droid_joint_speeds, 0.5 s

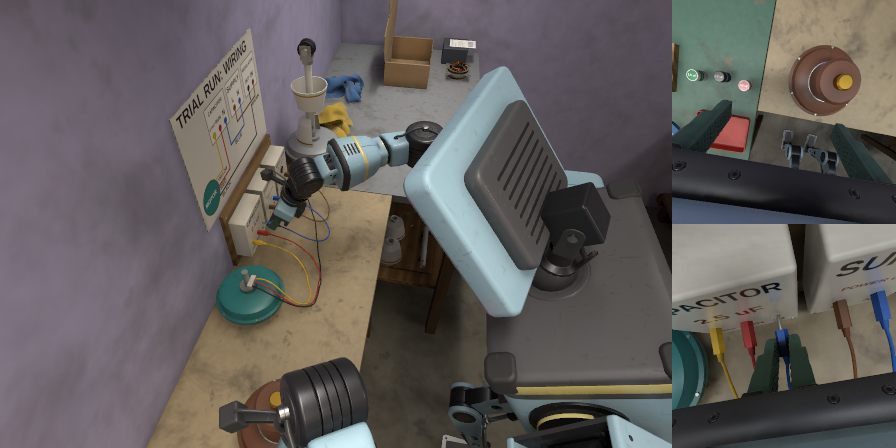R joints 118 43 -92 79 71 -64 40, 701 -302 83, 49 0 -87, 1 -100 1, 13. L joints 149 60 -87 115 104 -102 55, 454 295 298, 25 0 -97, -1 -100 -1, 110. Torso joints 377. Base. Camera 346 452 922, 16 -67 -72, -98 -22 -2

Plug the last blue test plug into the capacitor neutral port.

[-0.01, -0.07, 0.02, -0.14, 0.03, 0.01, -0.08, 1.00, 0.00, 0.00, 0.00, 0.00, 0.00, 0.00, 0.00, 0.00, 0.000, -0.001, 0.000, -0.001]
